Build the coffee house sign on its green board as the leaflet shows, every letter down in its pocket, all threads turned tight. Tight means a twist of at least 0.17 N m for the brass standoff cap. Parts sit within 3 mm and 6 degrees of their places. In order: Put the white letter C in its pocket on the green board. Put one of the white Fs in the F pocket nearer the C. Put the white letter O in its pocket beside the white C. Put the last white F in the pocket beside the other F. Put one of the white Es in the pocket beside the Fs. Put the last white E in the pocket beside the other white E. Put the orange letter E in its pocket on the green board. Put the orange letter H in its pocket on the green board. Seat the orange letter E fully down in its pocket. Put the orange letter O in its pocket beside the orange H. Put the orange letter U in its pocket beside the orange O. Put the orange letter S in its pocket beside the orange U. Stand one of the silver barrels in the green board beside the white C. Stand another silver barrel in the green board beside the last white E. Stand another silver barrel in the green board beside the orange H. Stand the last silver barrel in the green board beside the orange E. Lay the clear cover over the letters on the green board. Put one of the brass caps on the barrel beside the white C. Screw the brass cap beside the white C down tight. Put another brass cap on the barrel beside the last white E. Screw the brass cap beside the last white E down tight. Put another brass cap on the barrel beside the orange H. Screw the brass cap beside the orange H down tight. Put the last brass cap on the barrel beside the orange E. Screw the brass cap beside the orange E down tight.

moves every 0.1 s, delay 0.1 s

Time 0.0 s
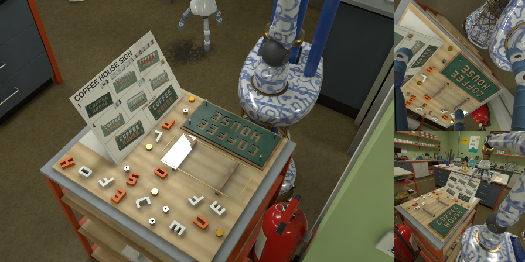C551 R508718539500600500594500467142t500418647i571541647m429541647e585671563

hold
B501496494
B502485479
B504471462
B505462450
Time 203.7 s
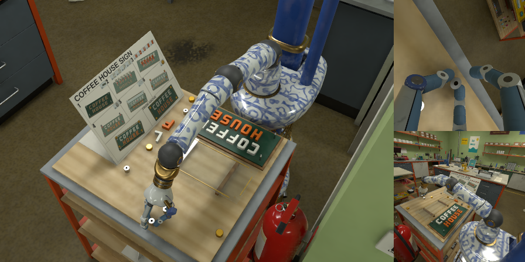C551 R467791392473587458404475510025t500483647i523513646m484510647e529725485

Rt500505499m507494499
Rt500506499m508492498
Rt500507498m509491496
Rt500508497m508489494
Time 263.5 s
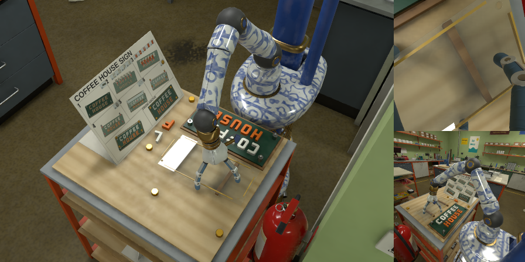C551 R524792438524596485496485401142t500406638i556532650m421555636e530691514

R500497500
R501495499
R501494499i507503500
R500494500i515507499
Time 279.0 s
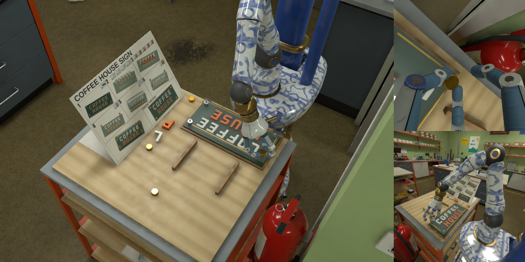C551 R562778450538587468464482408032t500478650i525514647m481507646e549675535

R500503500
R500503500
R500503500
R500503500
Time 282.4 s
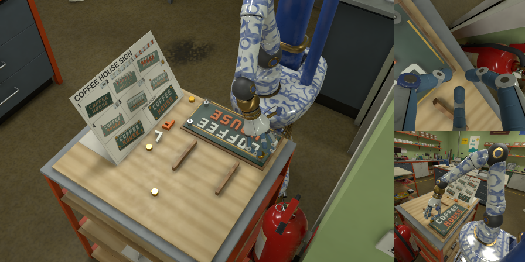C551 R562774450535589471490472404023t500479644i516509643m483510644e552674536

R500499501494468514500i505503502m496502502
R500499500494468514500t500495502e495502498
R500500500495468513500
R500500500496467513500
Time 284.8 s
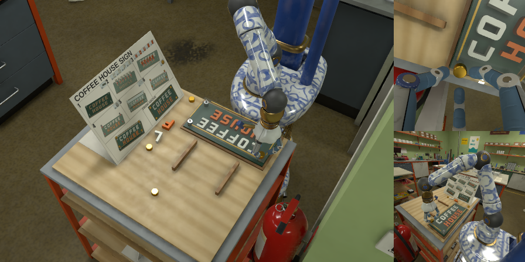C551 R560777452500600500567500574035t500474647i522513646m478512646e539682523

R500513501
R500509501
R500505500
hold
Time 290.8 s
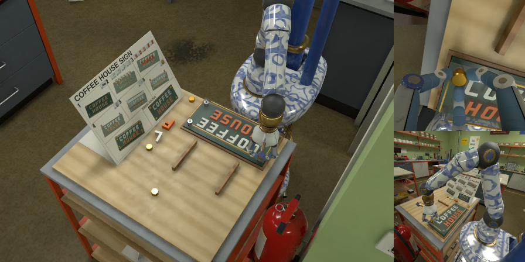C551 R560783452500600500423500564025t500479646i517510646m482510646e565676521

R500500500500446500500t500498500m499501500
R500500500500446500500m499501501
R500499500500445501500t500499500m499501501
R500499500500446501500i501501500m499501501
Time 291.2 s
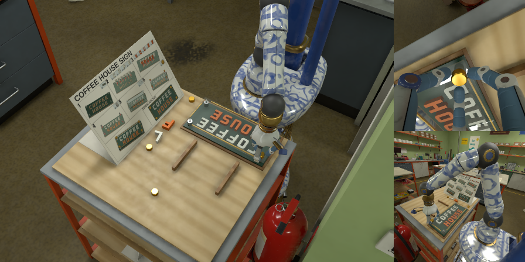C551 R560783452499600500401499486029t500477646i519511646m480511646e563676521

R500500500501446500500
R500500500501446500500
R500500500500446500500
R500500500500446500500
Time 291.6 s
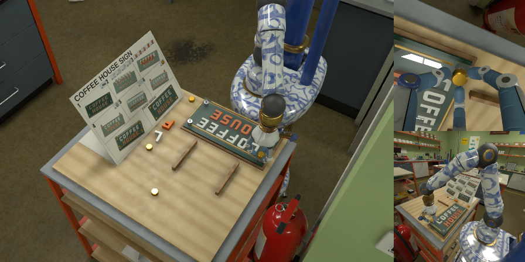C551 R560783452499600499442499418031t500476646i520512646m480512647e561676522

R500500500501446500500
R500500500501446501500e489502501
R501500500500446500500
R500499500500446500500
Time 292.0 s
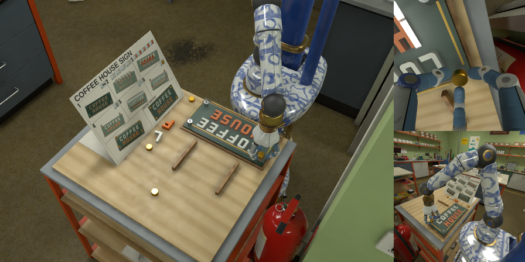C551 R560783452499600499520499402031t500476646i520512646m480512647e557677522

R500500500500446500500
R500500500500447500500
R500500500500446501500
R501500500500446501500
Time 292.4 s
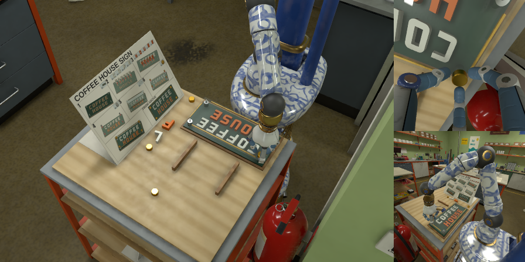C551 R560783452500600499585500448031t500476646i520512646m480512647e552678523

R501500501501446500500e483505500
R500500501501446500500
R499500500500446500500
R500500500500446500500
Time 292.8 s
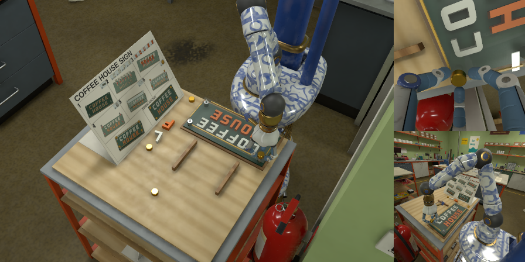C551 R560783453500600499596500527031t500476646i520512646m480512647e546680522

R500500500500446501500
R500500500500446501500
R501500500500448500500e476513498
R500500500500455500500
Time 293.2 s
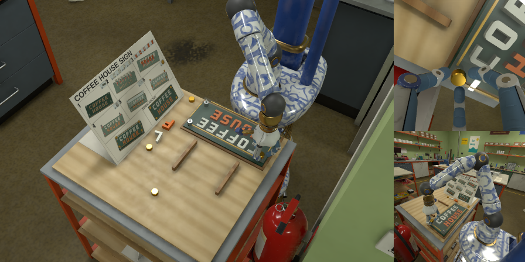C551 R560783452500600499546501589031t500476646i520512646m480512647e538683522

R500500500500465500500
R501500500500481500500
R500500500500494500500
hold
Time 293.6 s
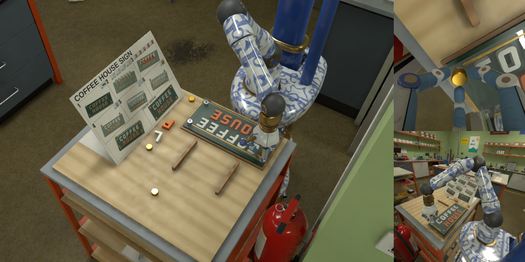C551 R560783452500600499505501600031t500476646i520512646m480512647e531687521

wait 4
R500500500
hold
hold
R500500500500501500500t500505500i497498500m504497500
R499500499500502500500
R499500499500503500500t500505500i497498500m504497500
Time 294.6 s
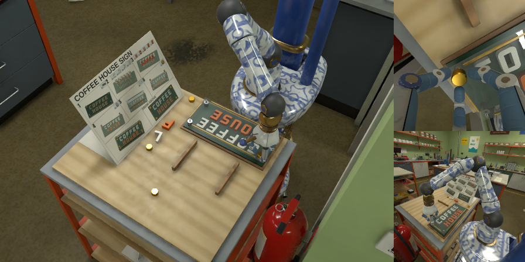C551 R560783452500600499506501600027t500479647i519511646m481511647e531687521

R500500500500505500500t500505500i496498500m505498500
R500500500500513500500t500499500i496498500m501500500
R500500500500524500500t500501499i499499500m502499499
R500500500500537500500t500507497i494497497m507495496
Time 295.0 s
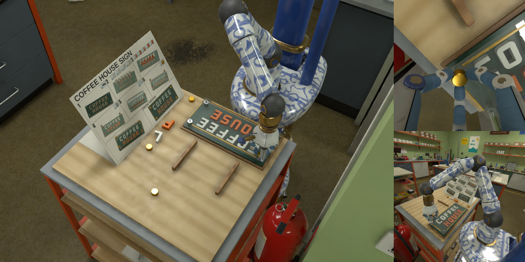C551 R560783452500600499522501598023t500481647i517509647m484510647e532687521

R500500500500548499500t500512495i487494493m514491492
R500500500500552499500t500514494i484492491m516489491
R499499501500553500500
R500499501500554500500
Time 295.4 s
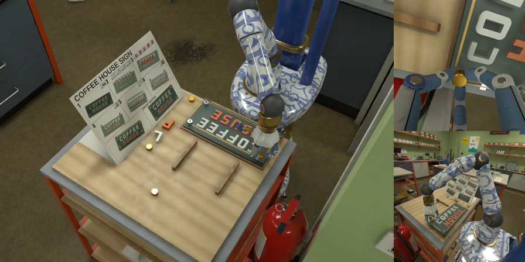C551 R560783452500600499580500560019t500482646i516508646m486510646e540682522

R500500500500554500500
R500499500500554500500
R500499500500554499500
R500500500500554499500
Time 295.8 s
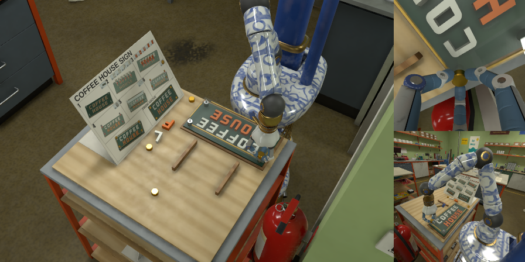C551 R560783452500600499598500482019t500483646i516508646m486510646e548679522

R499499500500553500500
R500499500500553500500
R500500500500553499500
R500499500500554499500
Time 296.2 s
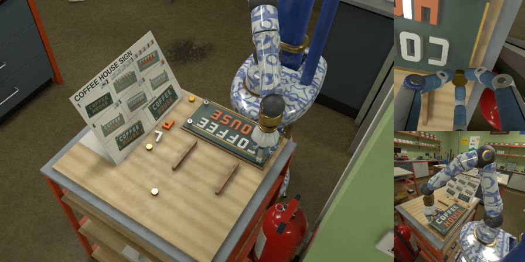C551 R560783452500600499555499416019t500483646i516508646m486510646e554677522

R500499500500554500500
R500499500500553500500
R500499500500553499500
R499500500500553499500e504500500
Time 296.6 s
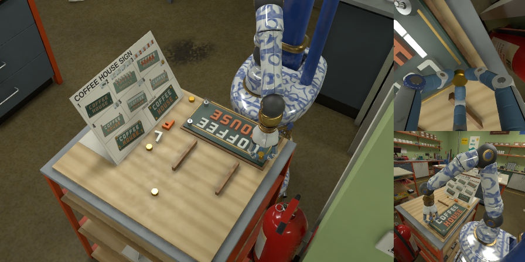C551 R560783452500600499477499403019t500482646i516508646m486510646e559677522

R500499500500553500500
R500499500500554500500
R499500500500554500500i484494492
R499499500500554500500
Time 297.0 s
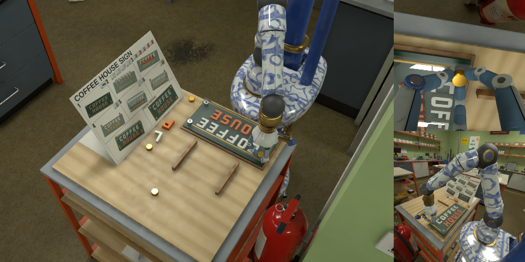C551 R560783452500600499414500450019t500482646i516508646m486510646e561676521

R499499500500554500500
R499499500499553500500
R499499500499553500500
R499500500500554500500
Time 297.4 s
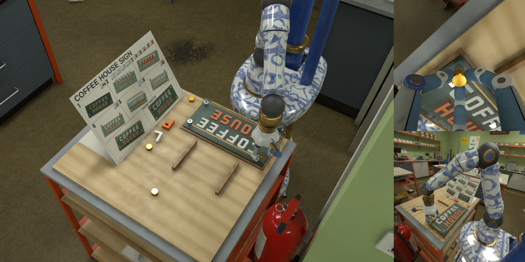C551 R560783452500600499404500528019t500482647i516508646m486509646e564676521

R499500500500552500500
R499499500500544500500
R499499500500534500500
R499500500500520500500
